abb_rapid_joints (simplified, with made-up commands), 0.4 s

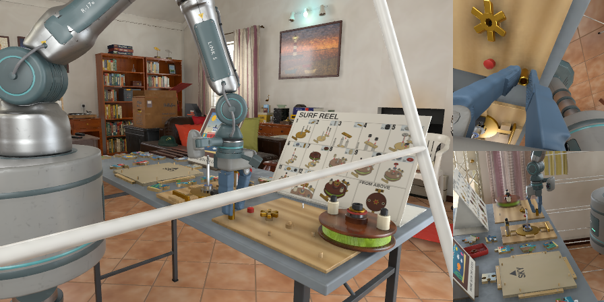R joints 34 42 119 1 19 -129, 411 -254 835, -1 1 -100, -100 -9 1, 16. Torso joints 226. Base. Camera -56 -884 1111, 58 80 -16, 81 -59 1
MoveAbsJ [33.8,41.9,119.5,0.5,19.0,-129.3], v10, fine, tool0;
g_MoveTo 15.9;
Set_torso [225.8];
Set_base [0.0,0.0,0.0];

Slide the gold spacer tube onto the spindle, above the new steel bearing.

MoveAbsJ [33.5,38.8,120.1,0.7,21.3,-129.2], v40, fine, tool0;
g_MoveTo 9.8;
Set_base [0.2,0.2,0.0];
